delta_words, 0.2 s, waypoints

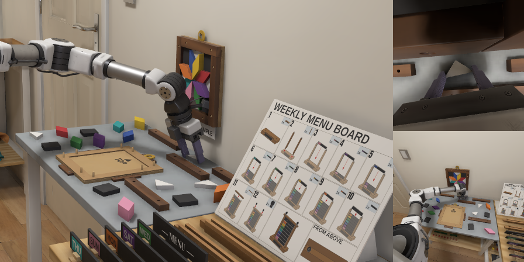R 13 580 1796, 30 94 19, 61 -3 -79, 62. Base. Camera 598, 1 27 96, 100 -4 0

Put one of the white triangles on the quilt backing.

R up 6 close 7 B500500500
